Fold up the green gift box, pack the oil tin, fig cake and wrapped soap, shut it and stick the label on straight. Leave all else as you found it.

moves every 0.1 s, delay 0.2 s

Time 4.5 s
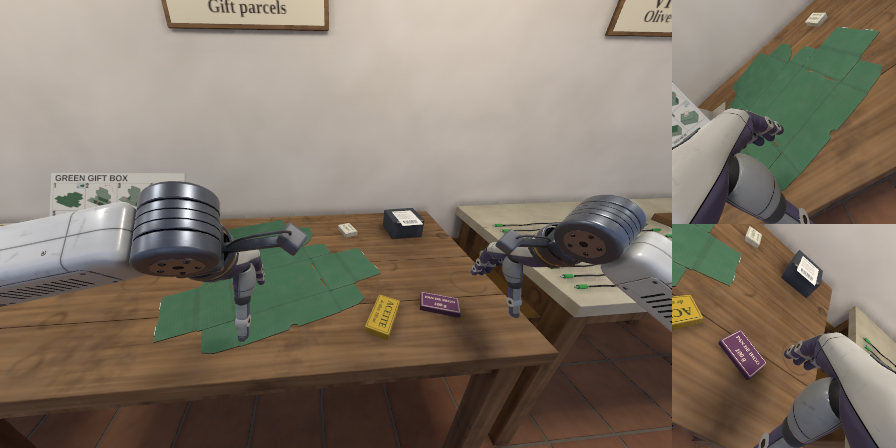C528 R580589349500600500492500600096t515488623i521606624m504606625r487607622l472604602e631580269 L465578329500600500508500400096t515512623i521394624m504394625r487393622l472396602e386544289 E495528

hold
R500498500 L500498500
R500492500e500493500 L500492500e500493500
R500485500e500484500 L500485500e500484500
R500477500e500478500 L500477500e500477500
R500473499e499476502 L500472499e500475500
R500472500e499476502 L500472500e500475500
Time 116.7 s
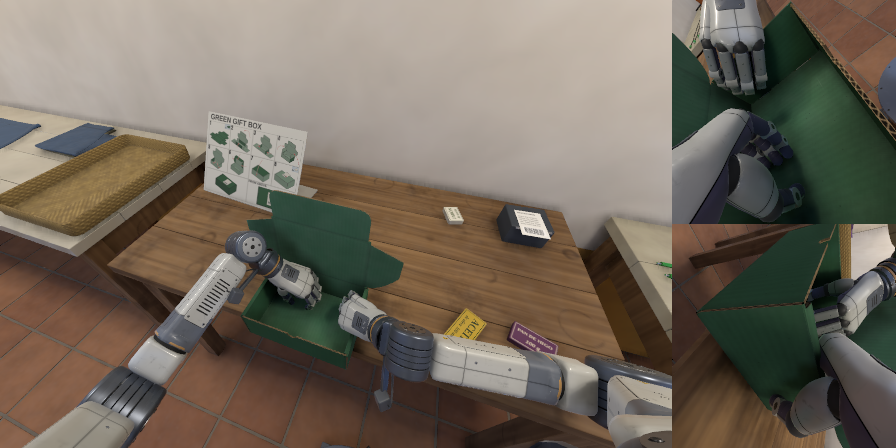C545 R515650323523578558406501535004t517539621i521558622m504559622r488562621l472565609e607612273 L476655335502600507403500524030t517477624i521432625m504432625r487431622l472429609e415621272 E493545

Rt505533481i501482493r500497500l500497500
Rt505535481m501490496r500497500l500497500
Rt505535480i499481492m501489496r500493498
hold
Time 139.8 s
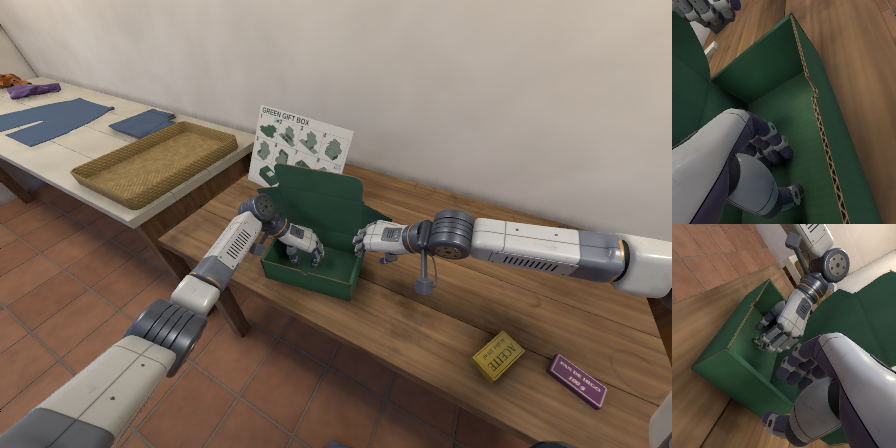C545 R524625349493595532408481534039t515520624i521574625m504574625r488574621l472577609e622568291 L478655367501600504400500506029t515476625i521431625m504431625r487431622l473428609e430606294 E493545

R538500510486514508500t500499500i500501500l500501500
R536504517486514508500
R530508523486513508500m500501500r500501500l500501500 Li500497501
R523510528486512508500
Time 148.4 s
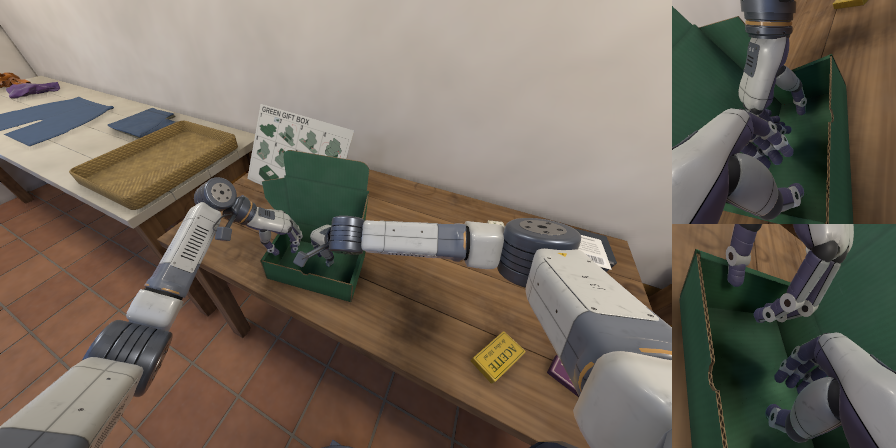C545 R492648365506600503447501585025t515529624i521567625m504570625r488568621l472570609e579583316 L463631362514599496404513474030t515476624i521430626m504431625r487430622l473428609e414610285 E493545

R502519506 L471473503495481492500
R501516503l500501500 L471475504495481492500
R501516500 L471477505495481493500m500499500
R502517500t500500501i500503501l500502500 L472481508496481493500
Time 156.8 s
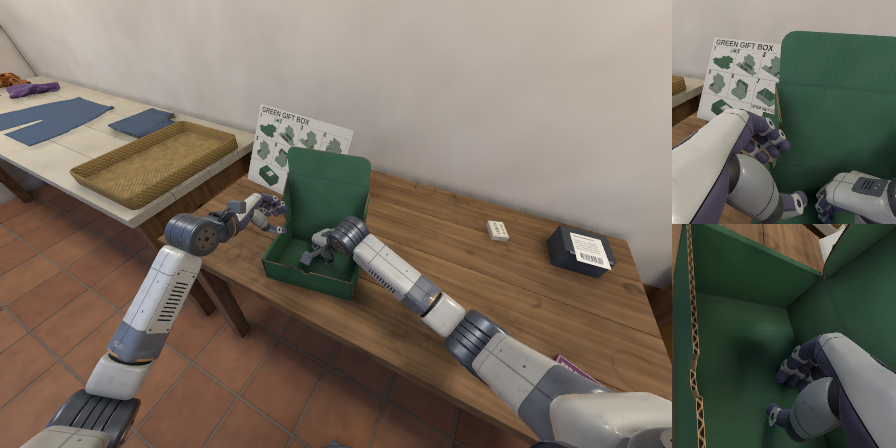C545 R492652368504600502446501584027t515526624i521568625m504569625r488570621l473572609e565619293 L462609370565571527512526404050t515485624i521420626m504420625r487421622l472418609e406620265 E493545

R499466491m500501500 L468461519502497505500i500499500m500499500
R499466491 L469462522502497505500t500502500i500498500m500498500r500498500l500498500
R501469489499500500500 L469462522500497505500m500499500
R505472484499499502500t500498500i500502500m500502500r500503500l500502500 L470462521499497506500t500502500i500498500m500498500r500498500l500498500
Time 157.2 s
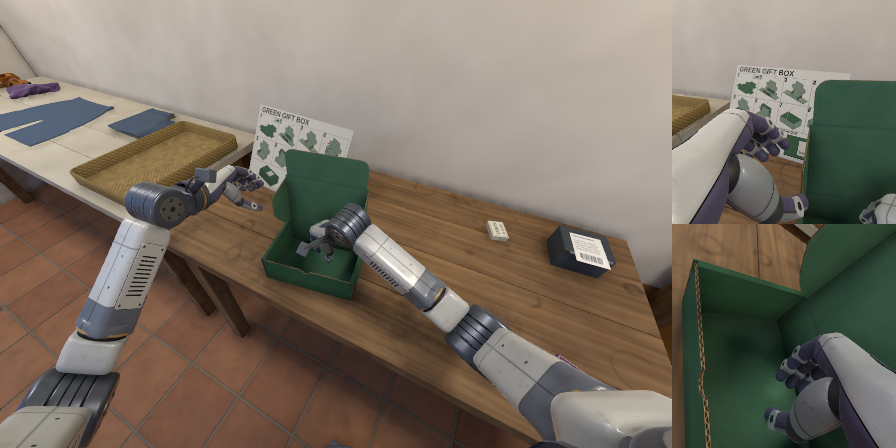C545 R492639364504600502446500584030t515524625i521570626m504569625r488570621l473572609e565617296 L449594377559574532514530406054t515488624i521418626m504418625r487418622l472416609e400611273 E493545

R514476474498497505500 L474465516499497506500m500499500
R524480465498496507500t500496500i500504500m500504500r500504500l500504500 L479472511499498505500
R534485460498495508500 L488483505
R539488460498494508500t500495500i500504500m500505500r500504500l500505500 L495493502499499501500
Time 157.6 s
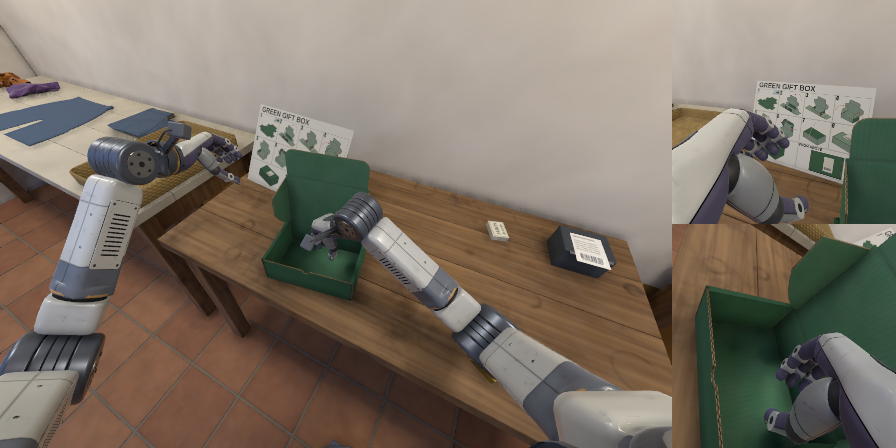C545 R495630357500600501444499583034t515523625i521572626m504571625r488572621l473574609e568617295 L440581383553578533515530406057t515489624i521417626m504417625r487417622l472414609e398602280 E493545

R544491462498494507500
R546495466499495506500t500495500i500504500m500504500r500504500l500504500
R550499469500496505500i500504500m500503500r500504500l500503500
R552502472500496503500t500496500i500504500m500504500r500504500l500504500
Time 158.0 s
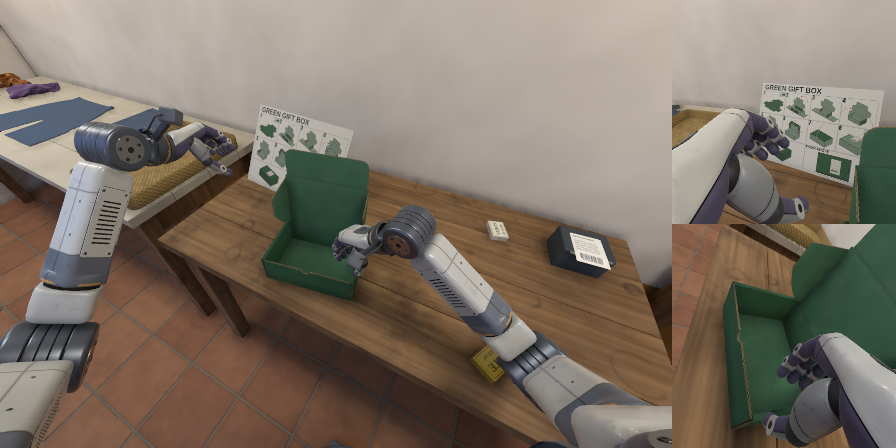C545 R510625342490599499439495579043t515518625i521576626m504576625r488576621l473579609e585620283 L437578384551580533515529405058t515490624i521417626m504417625r487417622l472414609e396598283 E493545

R553505475501497502500t500496500i500504500m500504500r500504500l500504500
R553508478501498500500t500495500i500504500m500504500r500504500l500504500
R553511480502499498500i500504500m500504500r500504500l500503500e545472449
R554512482503499497500t500495500i500505500m500505500r500505500l500504500e539469449
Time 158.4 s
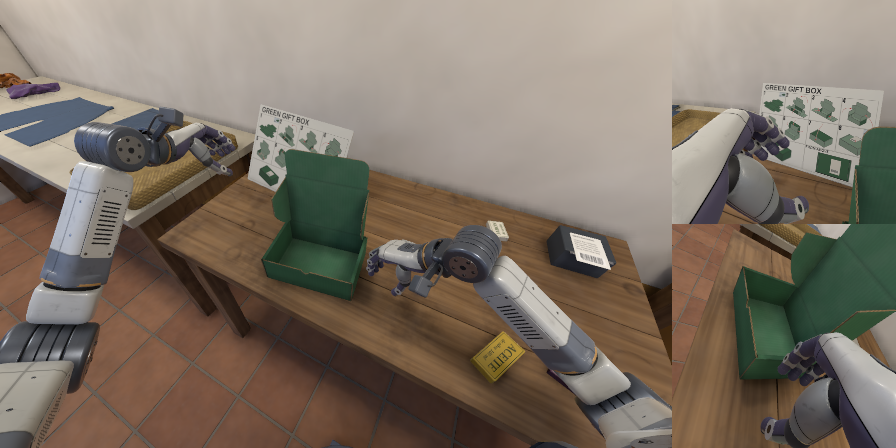C545 R533627329486599500435491575054t515512625i521581626m504582625r488582621l473585609e612613260 L437578384551580533515529406058t515490624i521417626m504417625r487417622l472414609e396599283 E493545

R554514482503500495500l500501500e533467448
R553515482503501494500t501495500i500505500m500505500r500505500l500501500e525469449 L500500500
R552516481504502492500m500503500l500503499e515475448
R551517480505504491500t500495500i500505500m500505500r500505500l500504499
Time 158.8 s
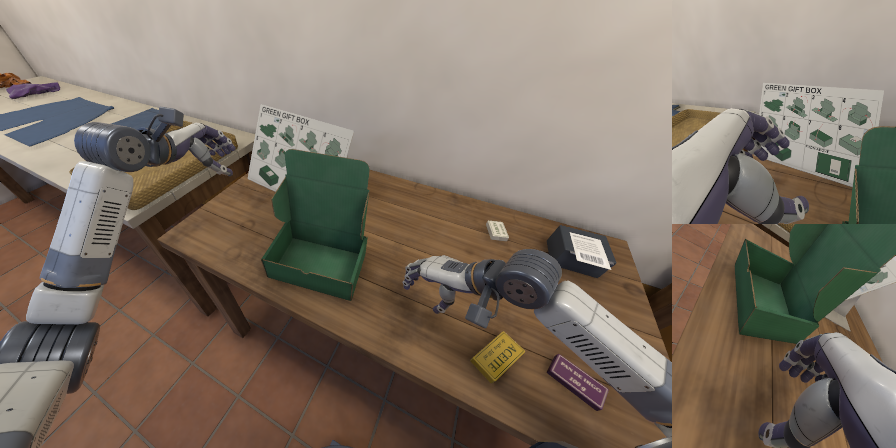C545 R554632322491600505434491575065t515507625i521587626m504587625r488587621l473587609e625600240 L437578384551579533515529406058t515490624i521417626m504417625r487417622l472414609e396599283 E493545

R549517478505505489500m500503500l500504499
R549518476505506487500t500495500i500504500m500505500r500505500l499505498
R547517473505507485500r500503500
R543516471506508484500t500496500i500504500m500504500r500504500l500504498
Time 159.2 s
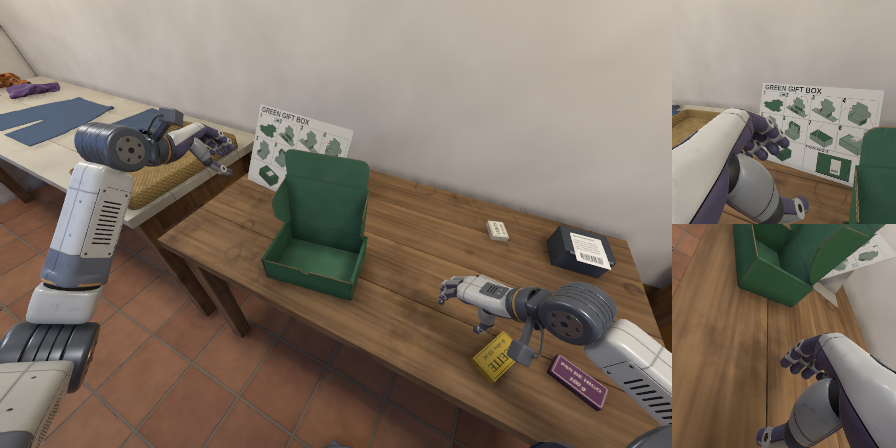C545 R572637315503599511437493578073t515503625i521591626m504591625r488592621l473592608e626596223 L437578384551579533515529406058t515490624i521417626m504417625r487417622l472414609e396599283 E493545

R536513470506509484500
R527510473505508485500e467506455
R516506483502505490500e476507472
Re489505489
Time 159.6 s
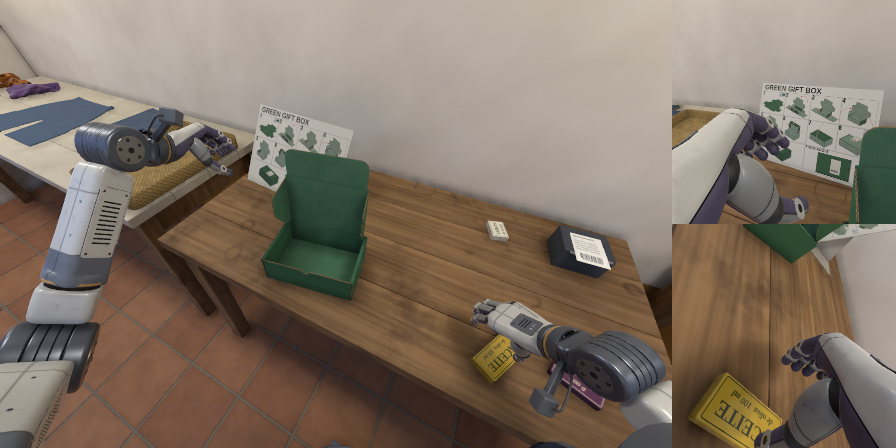C545 R590643303527595517447500585082t515498625i521596626m504596625r487596621l474593608e614594197 L437578384551579533515529406058t515490624i521417626m504417625r487417622l472414609e396599283 E493545

hold
hold
R500500500
hold
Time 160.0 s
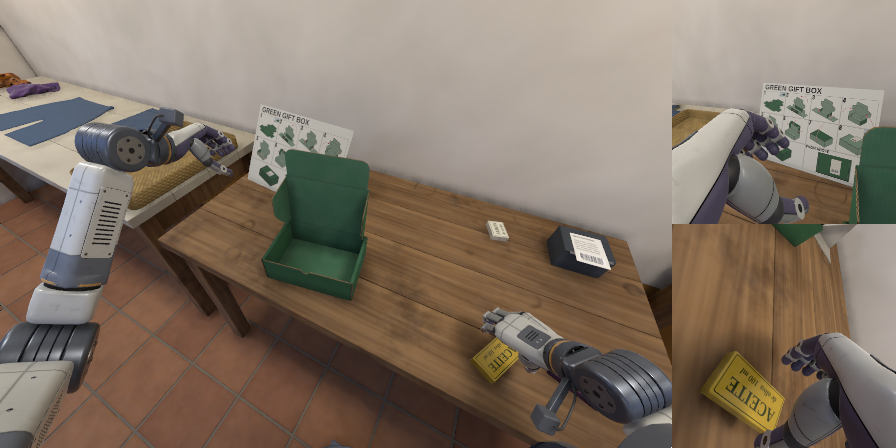C545 R591644301531593517448502585083t515498625i521596626m504596625r487596621l474593608e611595194 L437579384551580533515529405058t515490624i521417626m504417625r487417622l472414609e396599283 E493545

hold
R500499499 L500499499
R500498497 L500498498
L500497497
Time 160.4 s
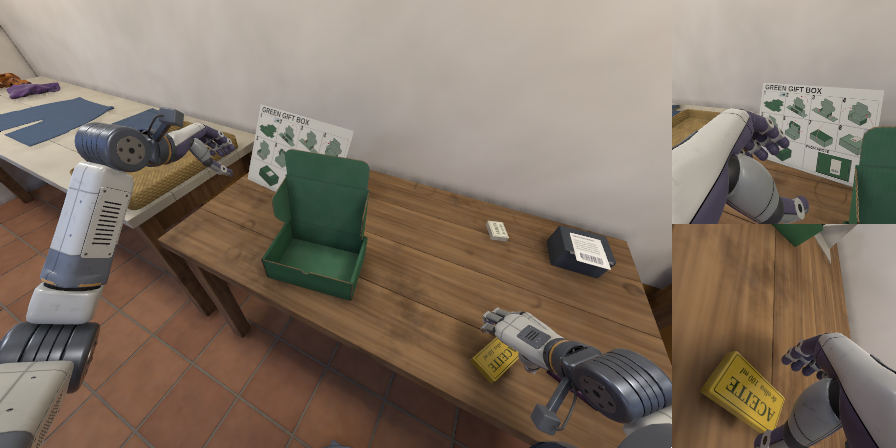C545 R591643301531593517448502585083t515498625i521596626m504596625r487596621l474593608e612595194 L437578384551580533515529405058t515490624i521417626m504417625r487417622l472414609e396599283 E493545

R499499498
hold
R500500500
hold
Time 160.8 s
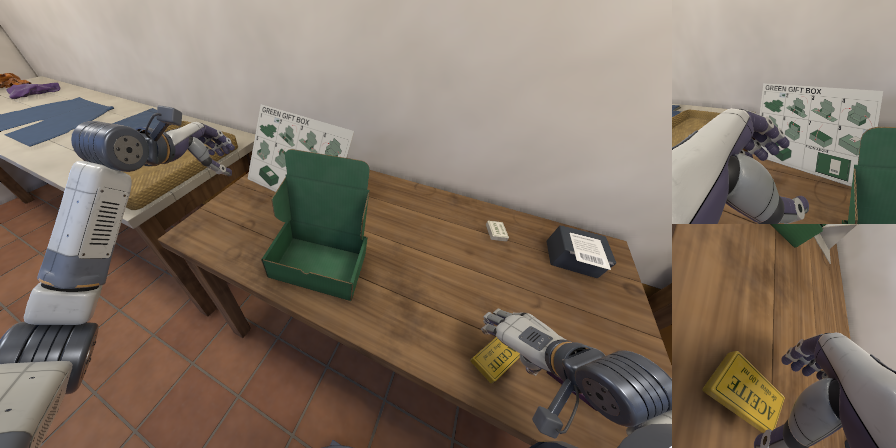C545 R591643300531593517448502585083t515498625i521596626m504596625r487596621l474593608e611595194 L437578384551580533515529406058t515490624i521417626m504417625r487417622l472414609e396598283 E493545

R500502500i500501500r500499500l499503499
R499511500t500505501i500499500m500498500
R499520500t500502500i500497500r500497500l499501500
R499524499t500504500i500499500
R499522499t500501499i500497499m500497500r500497500l500498501
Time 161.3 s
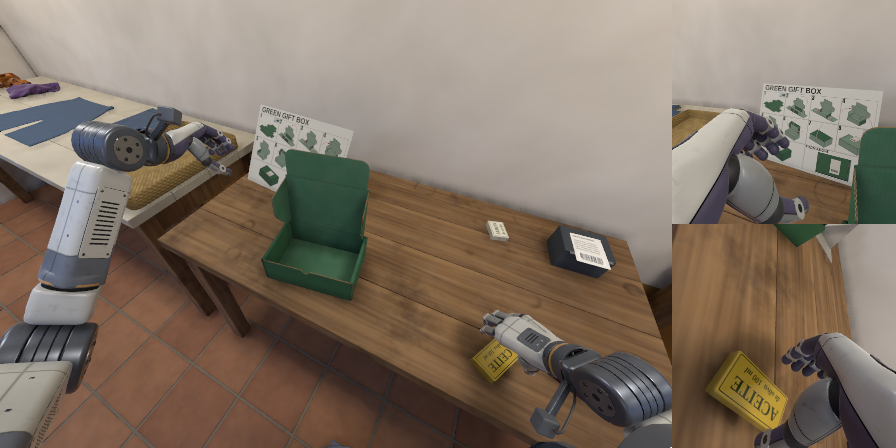C545 R591647300531593517448502585079t515501625i521595626m504594625r488595621l473596607e610596194 L437578384551580533515529406058t515490624i521417626m504417625r487417622l472414609e396598283 E493545

R499518500i500500499m500499500l500498501
R500513500t500507500i500496500m500496500
R500508500t500504500m500498500
Rt500499500i500499500m500499500
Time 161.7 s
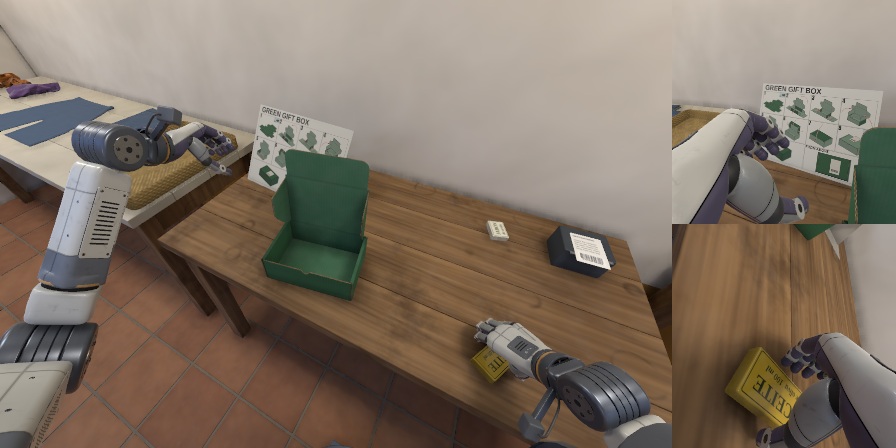C545 R591654300531593517448502585075t515502624i521593625m504592625r488592621l473594608e608598193 L437578384551580533515529406058t515490624i521417626m504417625r487417622l472414609e396598283 E493545

Rm500501500
Rt500504500i500496500m500495500r500494500l500496501
Rt500504500i500495500m500495500
Rt500504500i500494500m500495500r500495500l500495501
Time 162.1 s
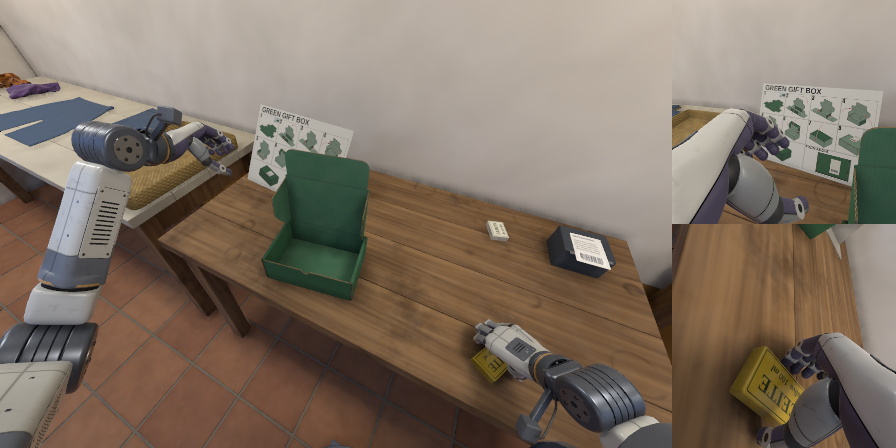C545 R591655300531593517448502585072t515503624i521591625m504591625r488592621l473593608e608599193 L437578384551580533515529406058t515490624i521417626m504417625r487417622l472414609e396598283 E493545

Rt500504500i500495500m500495500r500495500l500494500
Ri500495500m500495500r500495500l500494500
Rt500504500i500495500m500495500r500495500l500495500
Rt500504500i501495500m500495500r500495500l499494500
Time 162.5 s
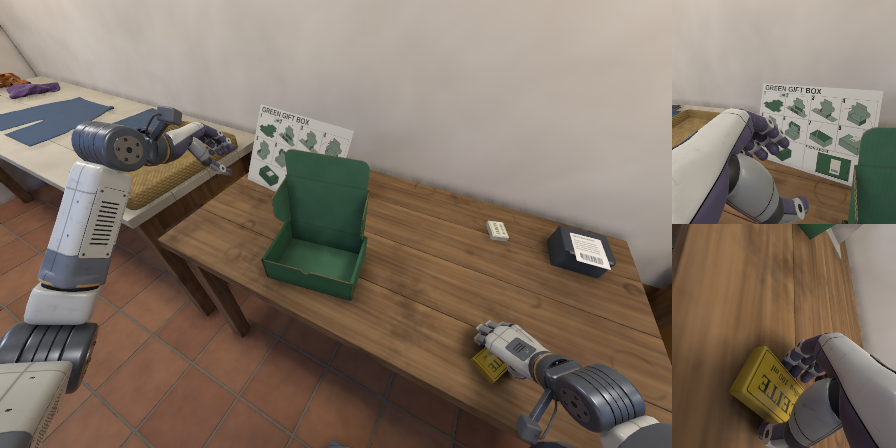C545 R591655300531593517448502585060t515509625i521585625m504584625r488585621l473585609e608599193 L437578384551580533515529406058t515490624i521417626m504417625r487417622l472414609e396598283 E493545

Rt500504500i501495500m500495500r500495500l500494500
Rt500499500i500495500m500500499r500495500l500495500
Ri500495500m500501500r500495500l500494500
R500500500500500500500t500501500i500499500m500499500r500501500l500499500
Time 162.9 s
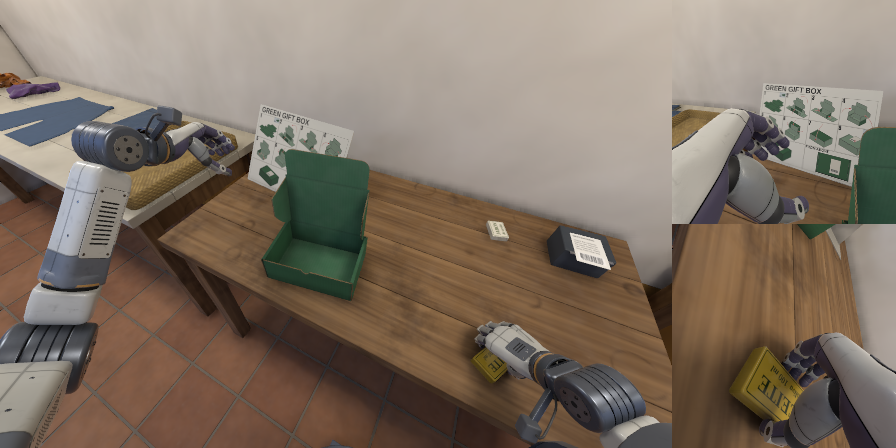C545 R591655300531593517448502585054t515511625i521581625m504580626r488579621l473578609e608599193 L437578384551580533515529406058t515490624i521417626m504417625r487417622l472414609e396598283 E493545

Rt500510499i500498500m500497500r500500501
Rt501517498i500495499m500495499r500499500
Rt501519498i500493499m500495499
Ri500492499r500497499
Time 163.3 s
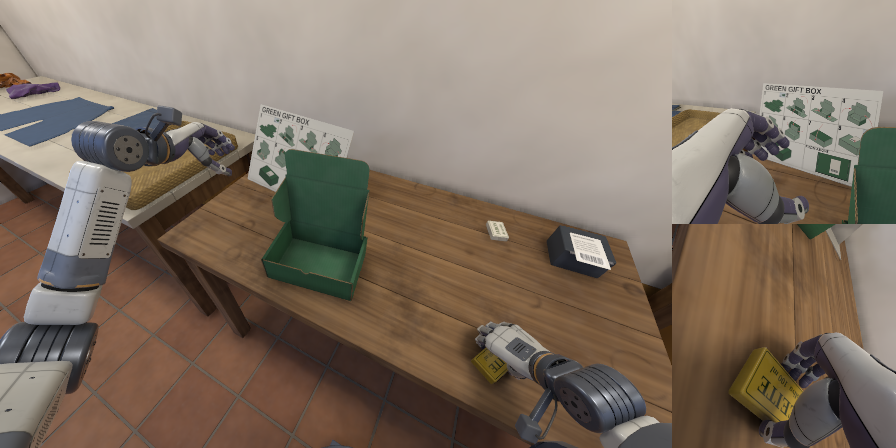C545 R591655300531593517448501585053t515512624i521579625m504579625r487578622l473576609e608599193 L437578384551580533515529406058t515490624i521417626m504417625r487417622l472414609e396598283 E493545

R500500500t500518498i500490499m500493499l500499500
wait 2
R498492502500499501500
R493484506501498503500
R481480514502495506500
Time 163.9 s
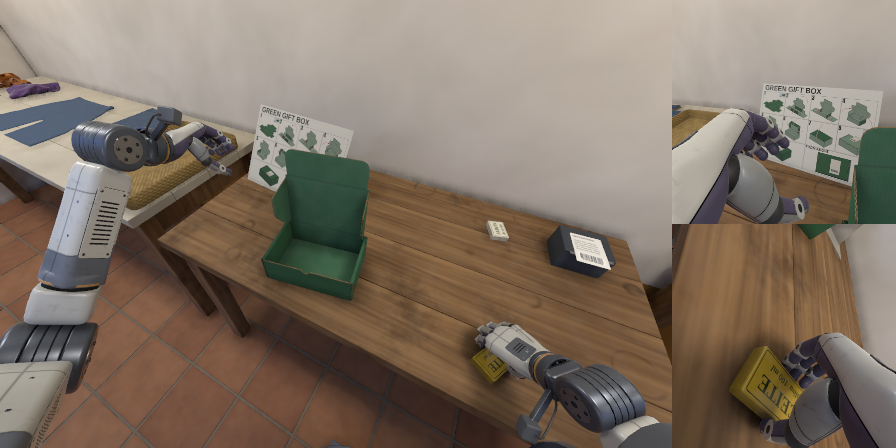C545 R591654300531594517448501585051t516513624i521579625m504579626r487577621l473575609e608598193 L437578384551580533515529406058t515490624i521417626m504417625r487417622l472414609e396598283 E493545

R470481521502492509500
R461481526502489511500
R457480527503488511500
R454480526503489510500e510514539
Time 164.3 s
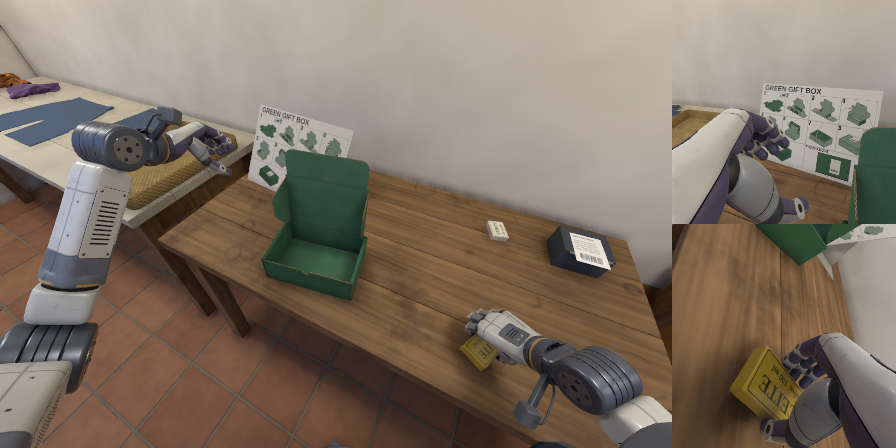C545 R580647308519596522440493580051t516513624i521579625m504579626r487577621l473575609e615599202 L437578384551580533515529406058t515490624i521417626m504417625r487417622l472414609e396598283 E493545

R452480524503490509500e505518541
R451480523503490509500e502519543
R450480521502490508500e499520545
R450481521502491506500
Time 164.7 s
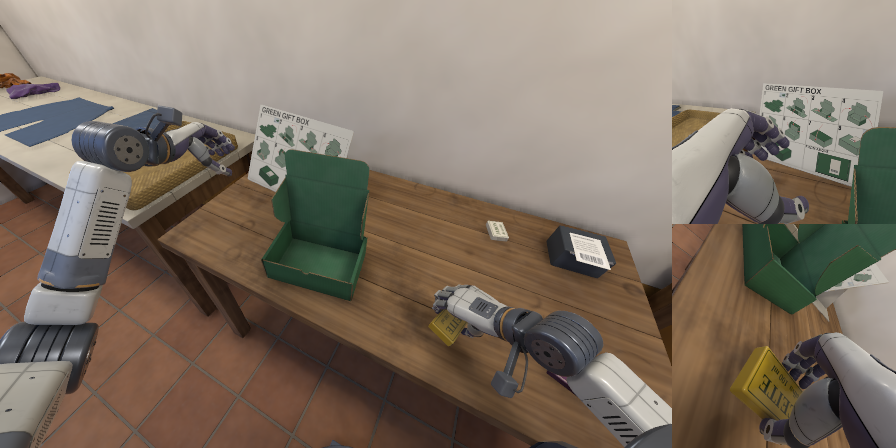C545 R561639318503596528431482570051t516513624i521579625m504579626r487577621l473575609e618605219 L437578384551580533515529406058t515490624i521417626m504417625r487417622l472414609e396598283 E493545

R450481520503492505500
R449483520503492504500t499518497
R449483520502492503500
R447484521502493502500e465526552
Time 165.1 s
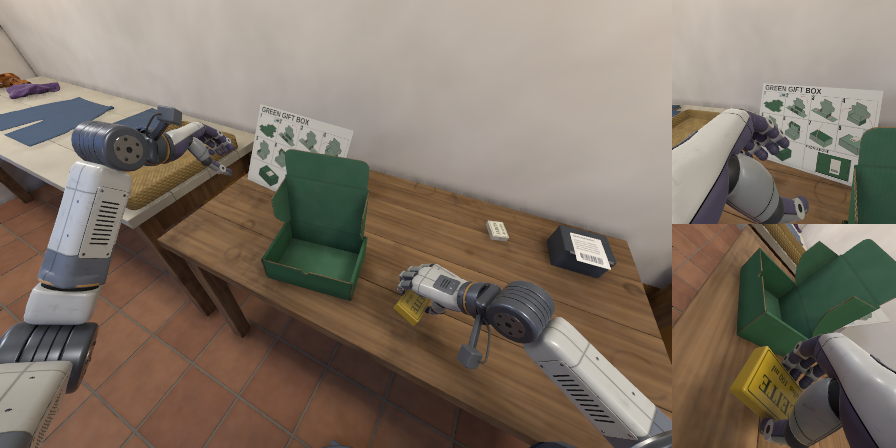C545 R541632326493595530424475561051t516513624i521579625m504579626r487577621l473575609e613614237 L437578384551580533515529405058t515490624i521417626m504417625r487417622l472414609e396598283 E493545

R448486522502493501500e459524551
R447488522502494499500
R448490523502494497500
R448493525501495496500 L500500500
